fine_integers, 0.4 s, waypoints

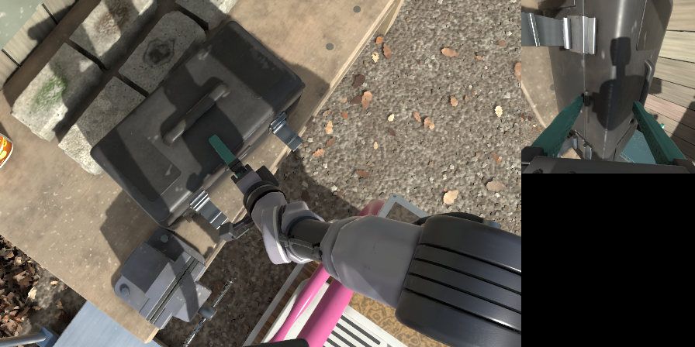R 191 491 170, 29 75 -59, 9 59 80, 80. Camera 8 289 1135, 19 13 -97, 57 -82 0
19066,49095,16950,3136,25984,12835,8000

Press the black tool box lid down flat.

18867,47985,15150,3073,26180,12727,8000
